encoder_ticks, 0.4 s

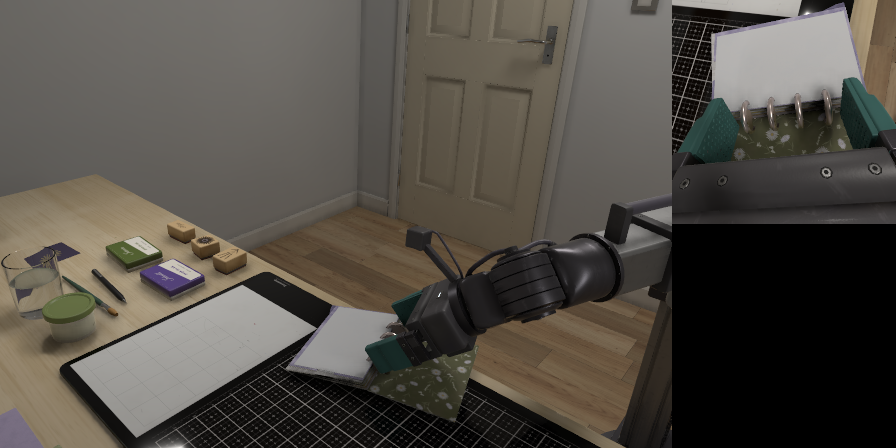R joints 21 73 73 -46 -58 -118, 610 -337 49, 28 -76 -59, -94 -35 0, 94. Torso joints 467. Base. Camera 1078 3 468, -66 -63 -42, -69 72 1
2291,73,73,1529,1393,708,94,467,0,0,2048

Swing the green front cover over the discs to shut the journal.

2266,55,55,1492,1463,790,94,467,0,0,2048
